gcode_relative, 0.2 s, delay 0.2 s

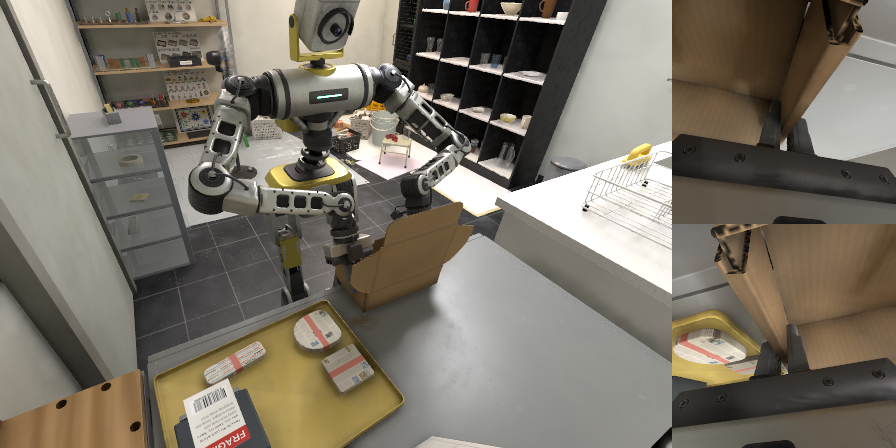R 453 -96 847, 49 -1 -87, 1 100 0, 9. L 459 130 847, 49 0 -87, 0 100 0, 9. Base. Camera 949 -432 1451, -72 40 -57, 47 88 2

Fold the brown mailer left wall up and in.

T1 G91 G1 X0.1 Y0.1 Z-13.1 A0.0 B0.0 C0.0 S7.8
T2 G91 G1 X-1.0 Y0.0 Z-14.2 A0.0 B0.0 C0.0 S7.8
